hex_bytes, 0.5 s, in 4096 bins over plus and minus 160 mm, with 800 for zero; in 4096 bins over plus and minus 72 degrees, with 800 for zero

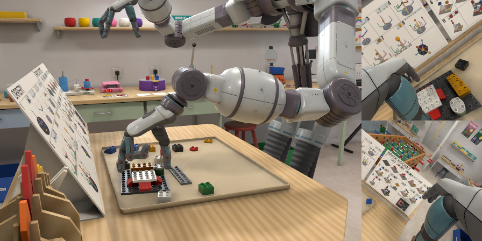R -247 -38 1478, 0 100 0, -90 0 -43, 119, tips 21 -14 152, 30 130 154, 6 130 155. L -101 321 885, -1 100 2, 98 1 18, 71, tips 22 4 153, 22 -122 154, 8 -54 93. Camera 390, 0 22 98, 100 1 0

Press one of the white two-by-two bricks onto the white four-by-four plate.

80080080080080080000080080080080080080080080080072A8587A37FB7FB825A668017238018008E2803800800800
